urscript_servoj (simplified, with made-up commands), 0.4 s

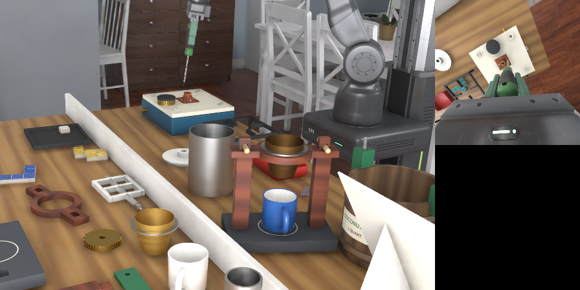R joints 41 31 77 2 65 162, 427 -392 1043, 11 -6 -99, -40 -92 1, 33. Torso joints 453. Base. Camera 1314 1323 1403, -47 -81 -34, -87 49 4
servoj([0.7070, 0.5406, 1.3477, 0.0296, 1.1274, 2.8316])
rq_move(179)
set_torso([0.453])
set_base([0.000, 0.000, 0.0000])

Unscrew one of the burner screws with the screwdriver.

servoj([0.6830, 0.6375, 1.2231, -0.0074, 1.2797, 2.8704])
rq_move(202)
set_base([0.000, 0.000, -0.0001])
